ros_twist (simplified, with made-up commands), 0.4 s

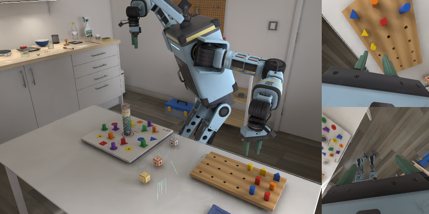R 361 -237 426, 0 0 -100, 0 -100 0, 110. L 11 689 118, 2 -1 -100, 100 -5 2, 42. Base. Camera 615 1527 778, -21 -88 -42, -97 24 -1

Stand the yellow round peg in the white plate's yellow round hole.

right_twist: {linear: {x: 0.000, y: 0.000, z: 0.000}, angular: {x: 0.00, y: 0.00, z: 0.00}}
right_gripper: {position: 0.110}
left_twist: {linear: {x: -0.007, y: 0.006, z: -0.087}, angular: {x: -0.02, y: -0.01, z: 0.00}}
left_gripper: {position: 0.042}
cmd_vel: {linear: {x: 0.000, y: 0.000}, angular: {z: 0.000}}
